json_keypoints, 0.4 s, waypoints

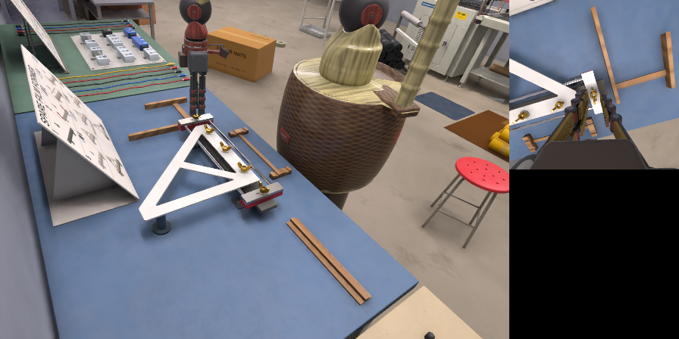R 454 -139 114, 0 0 -100, -7 -100 0, 26. Base. Camera 682 744 605, -36 -69 -63, -92 38 11
{"arm": {"points": [453.9, -139.6, 233.6, 455.6, -116.5, 113.6, 452.4, -162.4, 113.6]}, "base": [0.0, 0.0, 0.000]}

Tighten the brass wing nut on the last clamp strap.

{"arm": {"points": [454.8, -139.8, 212.7, 456.6, -116.7, 92.7, 452.8, -162.6, 92.6]}, "base": [0.0, 0.2, 0.000]}
